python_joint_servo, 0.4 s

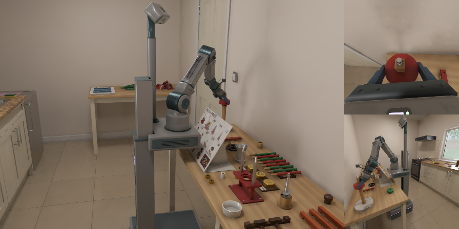R joints -35 41 24 97 -79 40 -78, 535 445 237, 63 9 -77, 16 -99 1, 84. Torso joints 608. Base. Camera -287 -1566 760, 19 94 -29, 98 -19 1
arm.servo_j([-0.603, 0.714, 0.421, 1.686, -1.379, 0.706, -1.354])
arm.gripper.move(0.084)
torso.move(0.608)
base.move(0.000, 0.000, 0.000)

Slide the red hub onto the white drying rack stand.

arm.servo_j([-0.615, 0.736, 0.401, 1.694, -1.418, 0.689, -1.307])
arm.gripper.move(0.074)
